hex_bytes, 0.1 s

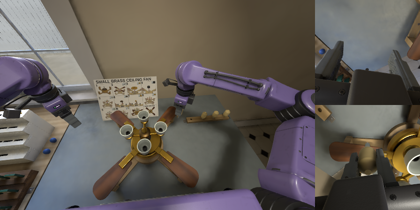R 110 408 329, 0 100 1, -42 1 -91, 30. L -359 362 252, 0 100 0, 78 0 -63, 81. Base. Camera 672, 0 75 67, 100 0 0

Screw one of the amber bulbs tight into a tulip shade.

7588AD7658047FF5FBFFF800800800800800800232800800800
